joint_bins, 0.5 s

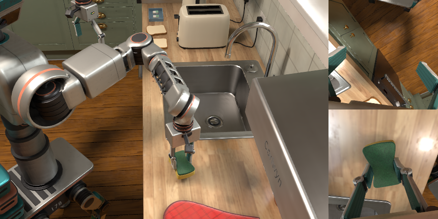R joints 100 4 87 115 49 108 -37, 286 -653 58, 1 -1 -100, -90 44 -1, 44. L joints 118 7 -84 94 -104 119 -131, 418 -27 223, 0 0 -100, 0 100 0, 144. Torso joints 270. Camera -287 -1087 962, 55 49 -68, 67 -74 0

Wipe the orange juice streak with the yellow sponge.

123 128 132 131 135 126 126 73 128 128 128 128 128 128 128 255 128
